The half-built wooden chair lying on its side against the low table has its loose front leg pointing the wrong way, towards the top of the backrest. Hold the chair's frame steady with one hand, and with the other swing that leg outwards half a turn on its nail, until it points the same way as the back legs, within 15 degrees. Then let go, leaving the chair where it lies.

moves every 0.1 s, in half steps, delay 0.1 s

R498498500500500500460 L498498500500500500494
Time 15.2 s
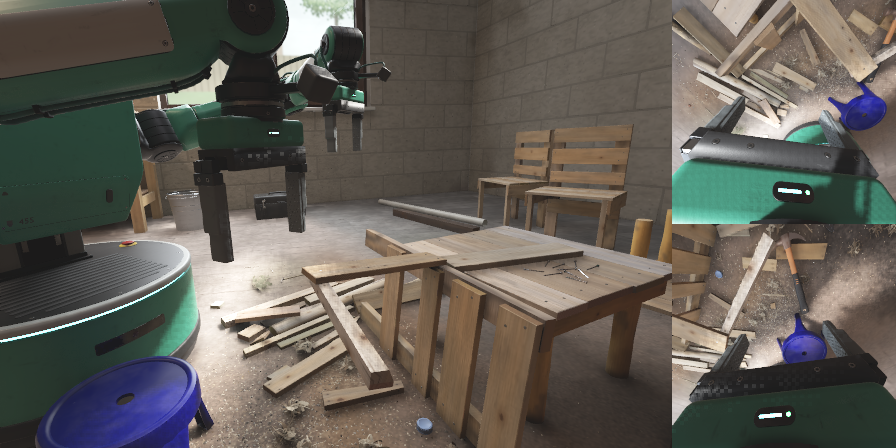C513 R478523341501600499449500414110e390487313 L503502446499600500449500414110e464459529

R504500502498504500460 L503504494500496500500
R511502507496510498460 L514514482500488500500
R522506514496516496477 L525526471500478502500
R530508519494522497500 L536536460500470502500
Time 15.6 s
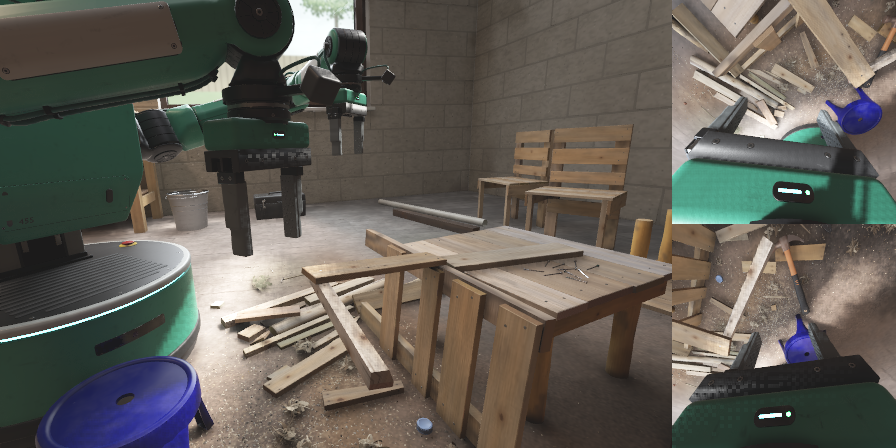C513 R479523342501600497445498417066e391487314 L506504443499600500455499411104e465459527

R536510520490524497500 L541542453500466502500
R536514520490526497500 L541544453500466502500
R534516519490526497500 L541546453500466502500
R534518517491526495500 L539548454500466502500e522512437
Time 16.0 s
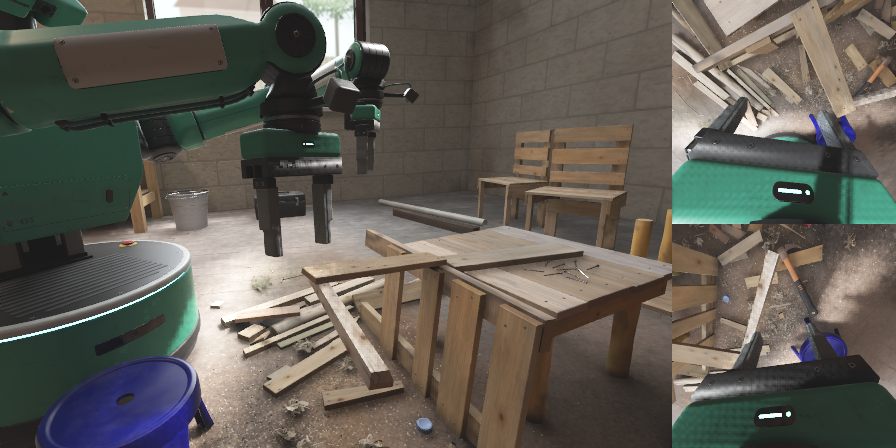C513 R488527346501600490430494429066e398486322 L515514433496600500479499402104e470461515

R534520517491526495500 L537548454500464502500e519512436
R530524515490526497500 L538548456500464502500
R528528513490526497500 L536552458500466502500
R525532509491526495500 L534554460500466502500
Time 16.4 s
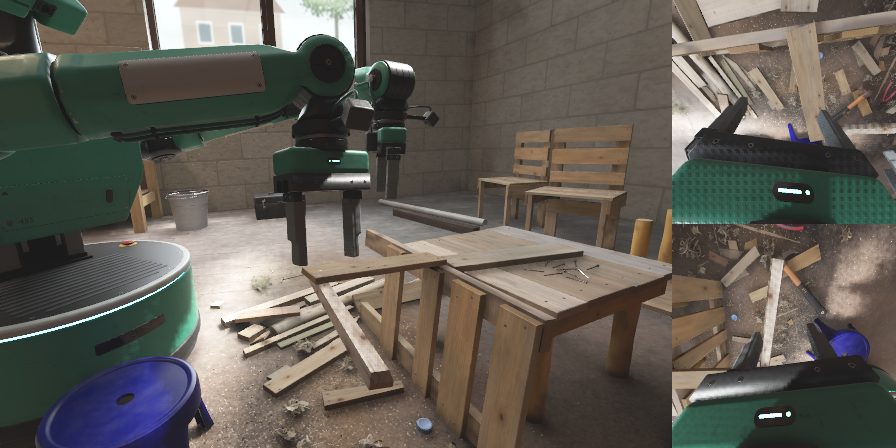C513 R495532349501598483417491445066e404487333 L523526423493600500506500400104e474464501

R523534504491526495500 L532558460500466502500
R518536500490526497500 L526562465500466502500
R510536497490522497500 L519558472500468502500
R504532496494518497500 L512552479500474500500
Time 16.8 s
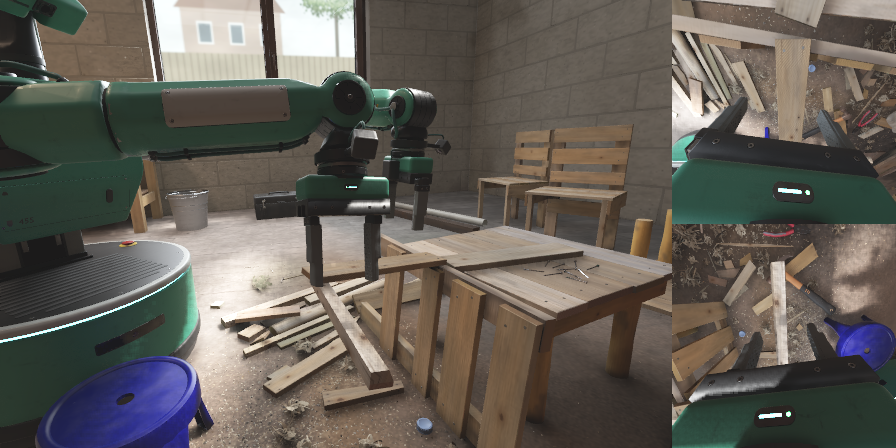C513 R500540350499597476407490464066e408489344 L530540414491600498533501405104e477472489

R501524492494516497500 L507540487500480500500
R499516494496512498500 L501530494500486500500
R498508498498506498500 L500516498500490500500
L498506498
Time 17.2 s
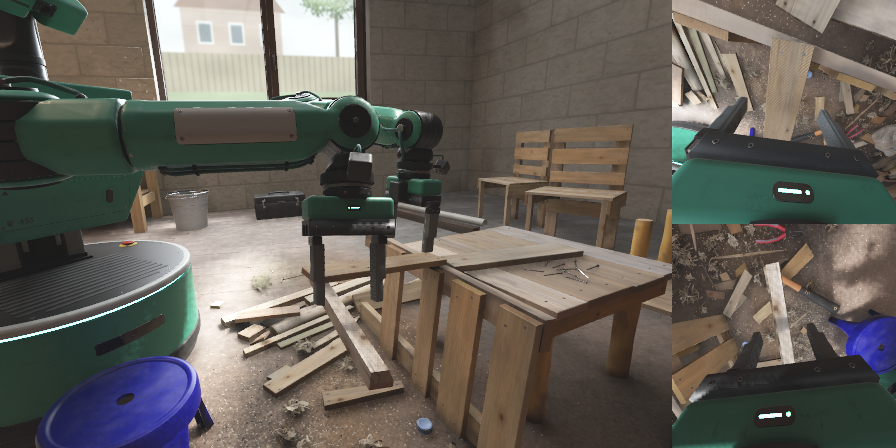C513 R500546349498596472404490474066e410492347 L531549412490599497546502411104e477477484

R498498498500500500500
hold
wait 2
L498496500
R496496500 L498494500
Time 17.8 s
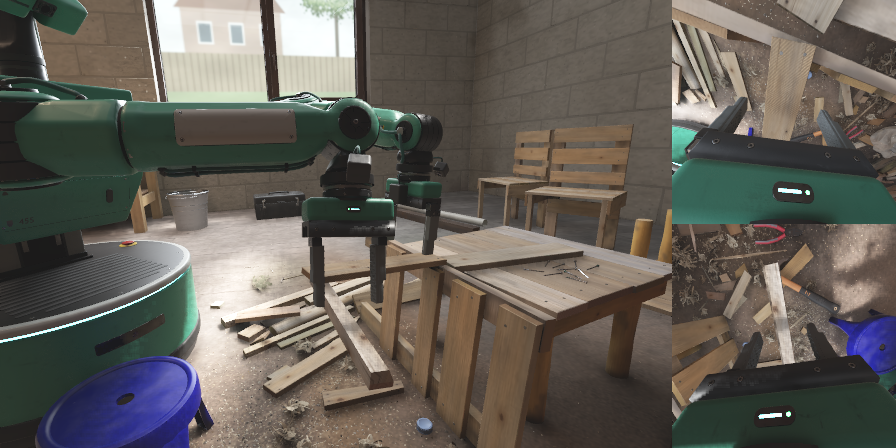C513 R500546348498596472404490474066e410492347 L531549412490599497547502412104e477478484

L498494500
hold
R498498500
hold
R498504498 L498504500
R499526492 L498526498
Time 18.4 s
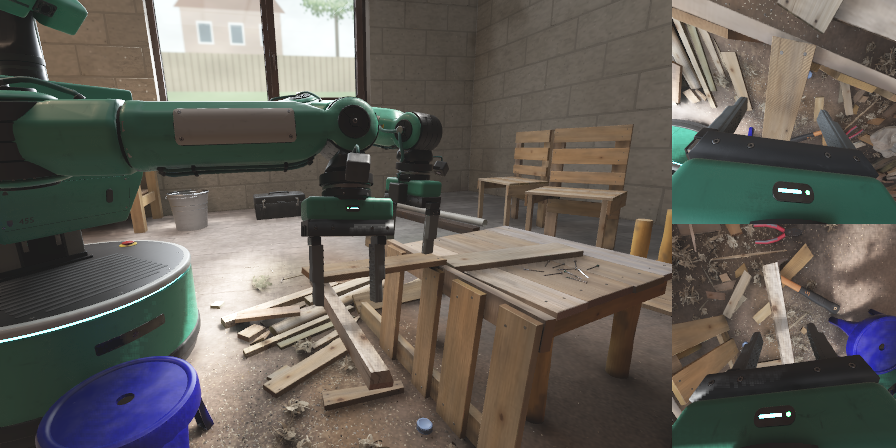C513 R500545349498596472404490474066e409492347 L531549412490599497547502411104e477478484

R500548484 L498548496
R498558482 L495558494e501528486
R496552484 L494554497e502524484
R497540486 L494542499
